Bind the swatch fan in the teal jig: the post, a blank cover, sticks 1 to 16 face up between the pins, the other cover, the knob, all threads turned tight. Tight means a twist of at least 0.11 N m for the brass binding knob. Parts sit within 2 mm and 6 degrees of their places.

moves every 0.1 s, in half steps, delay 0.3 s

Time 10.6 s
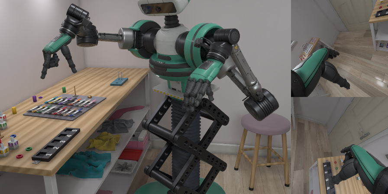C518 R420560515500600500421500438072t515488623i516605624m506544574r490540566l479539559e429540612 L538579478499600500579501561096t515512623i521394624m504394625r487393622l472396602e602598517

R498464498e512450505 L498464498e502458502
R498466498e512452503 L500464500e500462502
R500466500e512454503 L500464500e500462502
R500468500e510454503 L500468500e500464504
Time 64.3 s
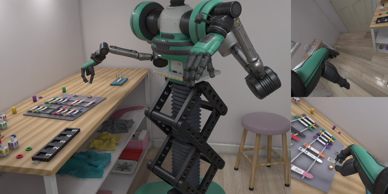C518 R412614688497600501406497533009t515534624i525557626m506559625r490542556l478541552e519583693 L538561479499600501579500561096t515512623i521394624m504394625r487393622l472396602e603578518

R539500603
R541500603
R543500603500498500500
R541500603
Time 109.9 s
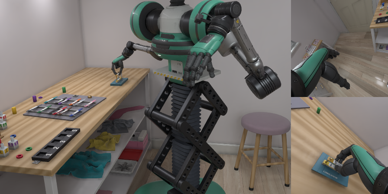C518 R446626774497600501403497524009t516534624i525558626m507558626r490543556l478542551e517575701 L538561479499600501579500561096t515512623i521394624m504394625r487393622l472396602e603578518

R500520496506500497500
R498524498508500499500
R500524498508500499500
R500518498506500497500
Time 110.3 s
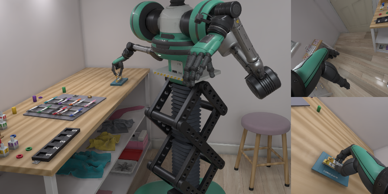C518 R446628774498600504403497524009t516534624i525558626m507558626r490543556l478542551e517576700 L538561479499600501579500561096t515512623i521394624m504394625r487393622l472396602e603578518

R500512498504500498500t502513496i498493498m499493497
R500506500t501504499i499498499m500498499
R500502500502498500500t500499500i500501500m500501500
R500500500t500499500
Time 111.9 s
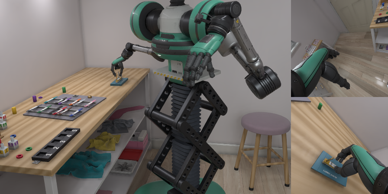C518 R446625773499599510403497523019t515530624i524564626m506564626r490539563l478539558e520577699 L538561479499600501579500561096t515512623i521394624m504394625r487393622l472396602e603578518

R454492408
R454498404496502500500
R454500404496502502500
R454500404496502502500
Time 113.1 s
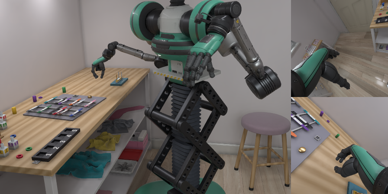C518 R420617719499600506404497528019t515530624i524564626m506563625r490540566l479539560e522588685 L538561479499600501579500561096t515512623i521394624m504394625r487393622l472396602e603578518

R454506404496504500500e469502513
R454510406e468496523
R456516405496502500500e460506503
R456522405
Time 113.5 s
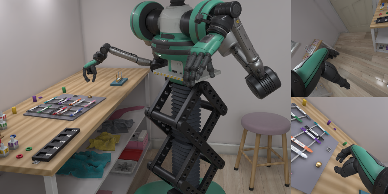C518 R410617699498600504405496530019t515530624i524564626m506563625r490540566l479539560e515592680 L538561479499600501579500561096t515512623i521394624m504394625r487393622l472396602e603578518

R456528407498502502500
R459530415
R466532427
R476530450498500500500
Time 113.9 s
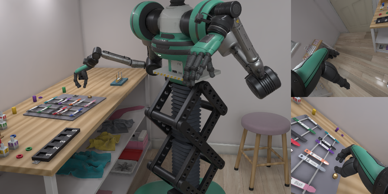C518 R401620678497600502405497532019t515530624i524564626m506563625r490540566l479539560e507594681 L538561479499600501579500561096t515512623i521394624m504394625r487393622l472396602e603578518

R488526473
R495516490
R500510496
hold
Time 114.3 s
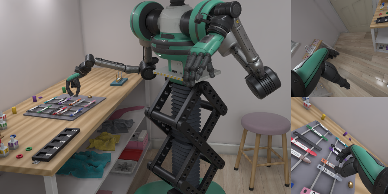C518 R393627663497600502406497533019t515530624i524564626m506563625r490540566l479539560e499597673 L538561478499600501579500561096t515512623i521394624m504394625r487393622l472396602e603578518

R500502500
hold
hold
R500506502t500501500i500499499
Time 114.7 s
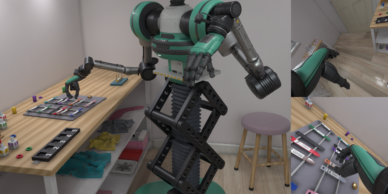C518 R393630661497600501406497533019t515530624i524564626m506563625r490540566l479539560e499598672 L538561479499600501579500561096t515512623i521394624m504394625r487393622l472396602e603578518

R500514502
R500524500500502500500
R500530500
R500524500
R500516500
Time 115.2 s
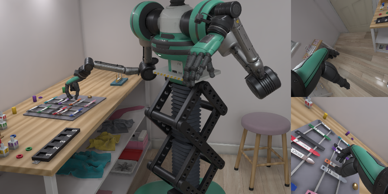C518 R392631662497600501406497533017t515531624i523563625m506563625r490540566l479539560e499598672 L538561479499600501579500561096t515512623i521394624m504394625r487393622l472396602e603578518

R500510500
R500506500
hold
Rt500503500i500499500m500498500
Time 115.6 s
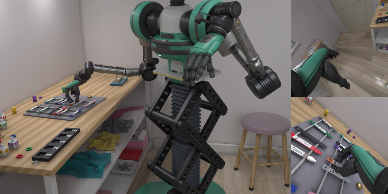C518 R392636662497600501406497534017t515531624i523563625m506563625r490540566l479539560e500598671 L538561479499600501579500561096t515512623i521394624m504394625r487393622l472396602e603578518

Rt500505500i500497500m500496500
Rt500505500m500496500
Rt500505500i500496500m500496500
Rt500503499i500499500m500499500
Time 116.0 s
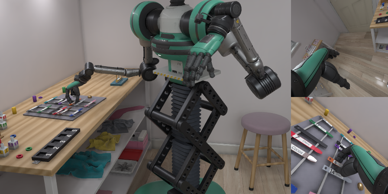C518 R392637661497600501406496534016t515531624i523562625m506563625r490540566l479539560e500598671 L538561479499600501579500561096t515512623i521394624m504394625r487393622l472396602e603578518

Rt501510497i499497499m500496498r500500498l500500498
Rt502516494i499494498m499494497r500500497
Rt501513495i499495498r500500498
Rt500503499i500498499m500498499r500500501l500500501
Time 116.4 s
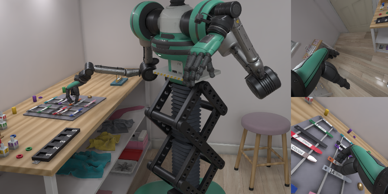C518 R392637662497600501406496534011t515534625i524560625m506560626r490540566l479539560e500598671 L538561479499600501579500561096t515512623i521394624m504394625r487393622l472396602e603578518

R500500500t500498501i500501500m501501500r500500502
Rt500497501m501502501
Rt500497500i500502500m500503500
Rt500497500i500503500
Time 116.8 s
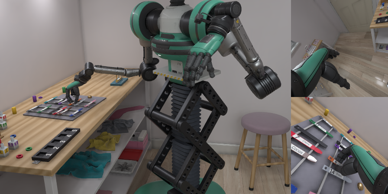C518 R392637662497600501406496534011t515535624i524561625m506560625r490540565l478539558e500598671 L538561479499600501579500561096t515512623i521394624m504394625r487393622l472396602e603578518

Rt500505499i500497500m500496499
Rm500495500
R500500502t500506500m500495500
Rt500503499i500499499m500499499
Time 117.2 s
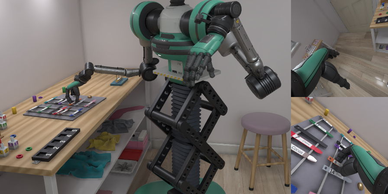C518 R392637662497600501406496534017t515531625i524563625m506563625r490540566l478539559e500598671 L538561479499600501579500561096t515512623i521394624m504394625r487393622l472396602e603578518

Rt501510497i499496499m499497498r500501499l501500499
Rt501516494i499494498m499494497r500500497l501500497
Rt502517493i499492497m499492496
R500498500t501517494i499491497m500491496r500500497
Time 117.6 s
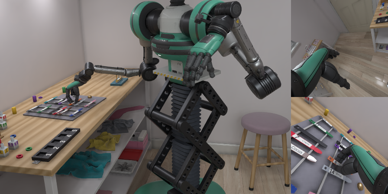C518 R392637662497600501406496534011t515534625i524561625m507560625r490540566l478539559e500598671 L538561479499600501579500561096t515512623i521394624m504394625r487393622l472396602e603578518

R500488500r500500497l501500498
R500474502l501501498
R505456510r500500497l500500498
R512440523l500500498
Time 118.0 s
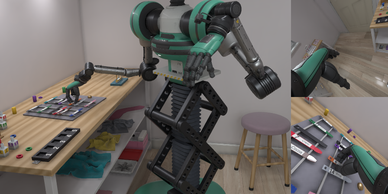C518 R393637662497600501406497534009t515536624i524560625m506560625r490540562l479539556e500598671 L538561479499600501579500561096t515512623i521394624m504394625r487393622l472396602e603578518

R524440548r500501497l500500498
R534450573500498500500e532480545
R542460589500496500500
R544466595t502517494r500501498l500501499
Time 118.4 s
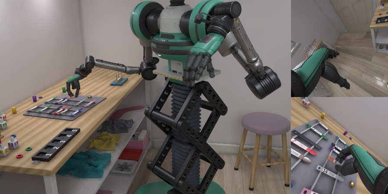C518 R394627665496600501406496534009t515536624i524560625m507560625r490540559l479540553e500597673 L538561478499600501579500561096t515512623i521394624m504394625r487393622l472396602e603578518

R546474594500496500500
R546478594
R546482596500496498500r499502499l500501499e553452552
R547484598500496498500e551444554
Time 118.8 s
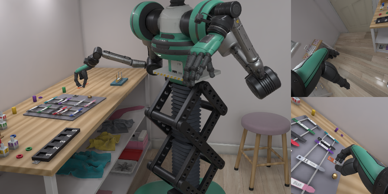C518 R403619684496600501405496532009t515536624i524560625m507560625r490541557l479541552e509593682 L538561479499600501579500561096t515512623i521394624m504394625r487393622l472396602e603578518

R547488600500496500500e547454536
R547494598500496500500
R546498596502496500500
R547498598502496500500
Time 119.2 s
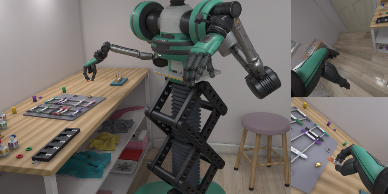C518 R413615705497600501404497529009t515536624i524560625m507560625r490543556l478542551e520584691 L538561479499600501579500561096t515512623i521394624m504394625r487393622l472396602e603578518

R549500598500496500500e518484504
R549500598500496500500e510488505
R547500598500496500500
R547500598500496500500
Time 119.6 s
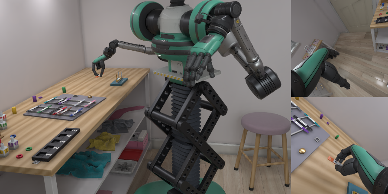C518 R423614726497600501403497526009t515536624i524560625m507560625r490543556l478542551e527577695 L538561478499600501579500561096t515512623i521394624m504394625r487393622l472396602e603578518

R547500598
R546500596502498500500
R546502596502496500500
R546506590
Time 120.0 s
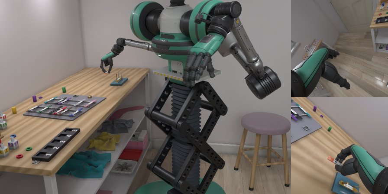C518 R433614747497600500403497523009t515536624i524560625m507560625r490543556l478542551e529573698 L538561479499600501579500561096t515512623i521394624m504394625r487393622l472396602e603578518

R537510575
R527512556
R517510535
R510508519
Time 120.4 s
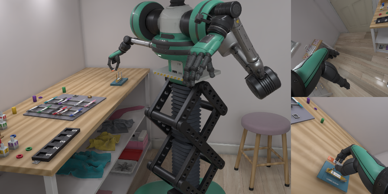C518 R443615767496600500402496521009t515536624i524560625m507560625r490543556l478542551e526569702 L538561479499600501579500561096t515512623i521394624m504394625r487393622l472396602e603578518

R505502510
R502500504
R500500502
hold
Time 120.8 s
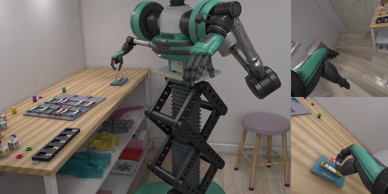C518 R446617774496600501402496521009t515536624i524560625m507560625r490543556l478542551e522568705 L538561479499600501579500561096t515512623i521394624m504394625r487393622l472396602e603578518

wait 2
R502502500t503517494
R504502500500502500500
R504504498
R504508498500502500500
R502512500
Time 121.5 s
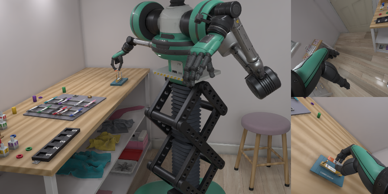C518 R446617774496600501402496521009t515536624i524560625m507560625r490543556l478542551e522568705 L538561479499600501579500561096t515512623i521394624m504394625r487393622l472396602e603578518

R500514500
R498514500
R498514500
R498512500
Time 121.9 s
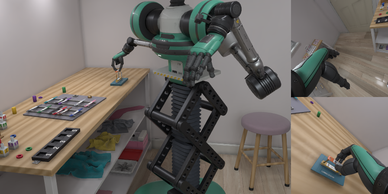C518 R447619774497600501403496522009t516536624i524560625m507559625r490543556l478542551e523569704 L538561479499600501579500561096t515512623i521394624m504394625r487393622l472396602e603578518

R500508500
R500506500
R500506500
hold
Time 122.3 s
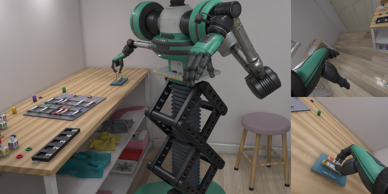C518 R447622774496600501403496522009t516536624i524560625m507559625r490543556l478542551e522570704 L538561479499600501579500561096t515512623i521394624m504394625r487393622l472396602e603578518

hold
hold
R500502500
R502504500
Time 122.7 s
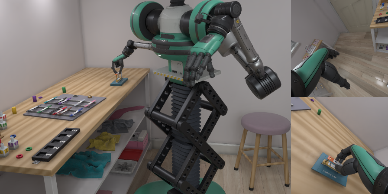C518 R447623774497600501403496522009t516536624i524560625m507559625r490543556l478542551e521570704 L538561479499600501579500561096t515512623i521394624m504394625r487393622l472396602e603578518

R500506500
R500506500
R498504500
R500504500
R500504500
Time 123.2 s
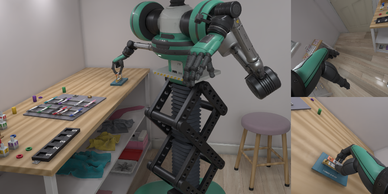C518 R447624774496600501403496522009t516536624i524560625m507559625r490543556l478542551e521570704 L538561479499600501579500561096t515512623i521394624m504394625r487393622l472396602e603578518

R500504500
hold
hold
hold
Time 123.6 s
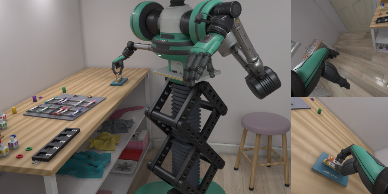C518 R447625774496600501403496522009t516536624i524560625m507559625r490543556l478542551e521571704 L538561479499600501579500561096t515512623i521394624m504394625r487393622l472396602e603578518

R500506500502500500500
R500516498504500500500t501517494i498491497m499492497
R500526498504500498500
R500528500506500497500
R500526500506500499500
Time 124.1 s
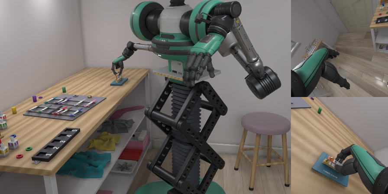C518 R447627774497600502403496522009t516536624i524560625m507559625r490543556l478542551e521571703 L538561479499600501579500561096t515512623i521394624m504394625r487393622l472396602e603578518

R500520498504500500500t501512496i499493498m500494498
Rt500504499i500498499m500498499
R500502500t500499500i500501500m500501500
Rt500499500m500501500
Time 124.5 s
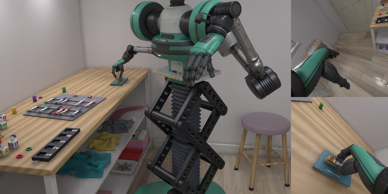C518 R447632774497600505403496522009t515536624i524560625m506560625r490543556l478542551e520573702 L538561479499600501579500561096t515512623i521394624m504394625r487393622l472396602e603578518

Rt500499500i500502500m500502500
Rt500498500i500503500m500502500
Rt500497500i500504500m500503500
Rt500496500i500502500r500499501l500499501
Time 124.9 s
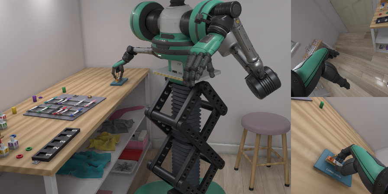C518 R447633774498600506403497522013t515534624i524561625m506561626r490543556l478542551e520573702 L538561479499600501579500561096t515512623i521394624m504394625r487393622l472396602e603578518

Rr500499502
R500488500t500500499i500498500m500499500r500498506l501498505
R500468500t500501500r500499504l501499503
R500448496r500497504l501499503
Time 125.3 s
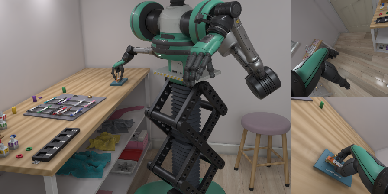C518 R447633774498600506403497522019t515530624i524565625m506564626r490542556l478541551e520573702 L538561479499600501579500561096t515512623i521394624m504394625r487393622l472396602e603578518

R495436486r500498503l500499504
R487438469r500499503
R473454442l500500504
R463474421498502500500r500500502l501500502
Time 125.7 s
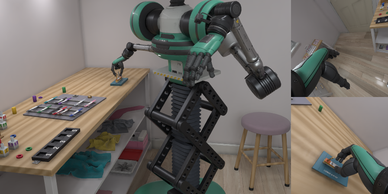C518 R447625773498600506403497522017t515531624i524563625m506563626r490540562l479540555e522572702 L538561479499600501579500561096t515512623i521394624m504394625r487393622l472396602e603578518

R456488409r500500502
R456496403r500501501
R455500401498502500500r500501501
R453500402
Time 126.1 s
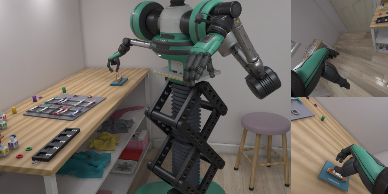C518 R441617760498600506403497523017t515531624i524563625m506563625r490539565l479539560e528571700 L538561479499600501579500561096t515512623i521394624m504394625r487393622l472396602e603578518

R454500404498502500500
R456500403498504502500
R455500401
R453500402498502500500
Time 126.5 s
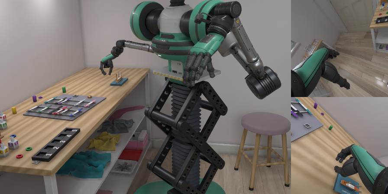C518 R431616739498600505403497524017t515531624i524563625m506563625r490540566l479539560e530574696 L538561479499600501579500561096t515512623i521394624m504394625r487393622l472396602e603578518

R454500404498502500500
R456500403498504500500
R455498401
R453498402498502500500e462514503
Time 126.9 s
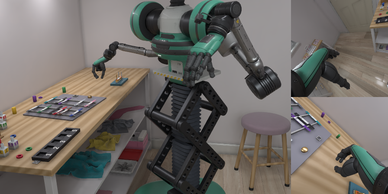C518 R421617718497600504404496527017t515531624i524563625m506563625r490540566l479539560e528580692 L538561479499600501579500561096t515512623i521394624m504394625r487393622l472396602e603578518

R453500402498502500500e458510508
R456500403498504500500e449518496
R456500403
R455500401498502500500
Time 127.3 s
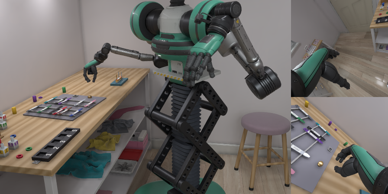C518 R412617697497600504404496529017t515531624i524563625m506563625r490540566l479539560e520585689 L538561478499600501579500561096t515512623i521394624m504394625r487393622l472396602e603578518

R455500401498502500500
R456502403498504500500
R456504403
R455508401498502500500
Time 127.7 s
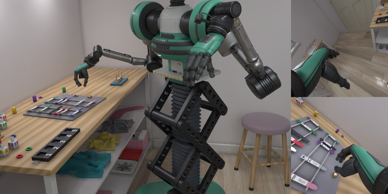C518 R402617676497600503405497531017t515531624i524563625m506563625r490540566l479539560e509590687 L538561479499600501579500561096t515512623i521394624m504394625r487393622l472396602e603578518

R456512403
R456518403500502500500e438510455
R456524405e442508453
R460530411498502502500e449508448
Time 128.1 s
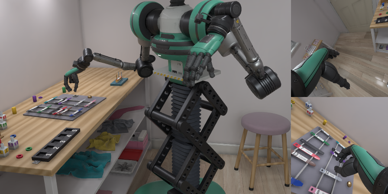C518 R392618655497600502406497534017t515531624i524563625m506563625r490540566l479539560e494595679 L538561479499600501579500561096t515512623i521394624m504394625r487393622l472396602e603578518

R465534419
R470532436
R480526460
R492522481
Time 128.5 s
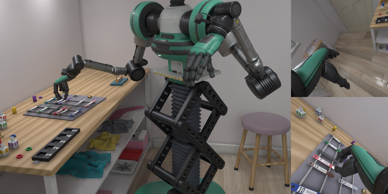C518 R383624635497600502406497535017t515531624i524563625m506563626r490540566l479539560e481597668 L538561479499600501579500561096t515512623i521394624m504394625r487393622l472396602e603578518

R499514494
R500506500
hold
hold
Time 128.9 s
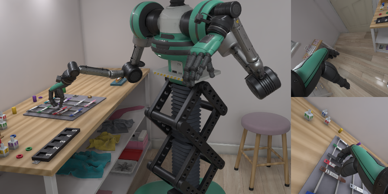C518 R380629628497600501406496535017t515531624i524563625m506563626r490540566l479539560e477597662 L538561478499600501579500561096t515512623i521394624m504394625r487393622l472396602e603578518

R500508500m500499500
R500516500
R500524500
R500528500
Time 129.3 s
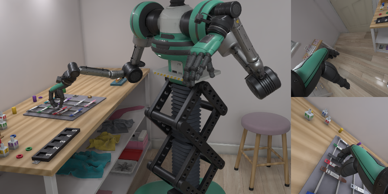C518 R380630628496600501406496535017t515531624i524563625m506563626r490540566l479539560e477598662 L538561479499600501579500561096t515512623i521394624m504394625r487393622l472396602e603578518

R500524502
R500516500
R500510500
R502506500
